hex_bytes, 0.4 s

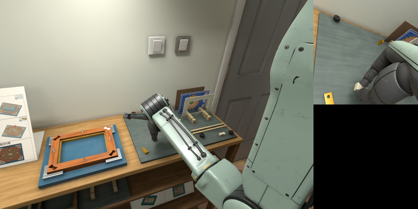R 20 514 572, 2 100 1, 22 -1 98, 0, tips 19 44 148, 22 66 150, 8 54 76, -13 51 68. Base. Camera 588, 3 52 85, 100 -5 0

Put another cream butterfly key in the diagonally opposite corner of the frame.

C1953D7B87F57FE8FEFFF8108038078008008008008008008008107FB800800800
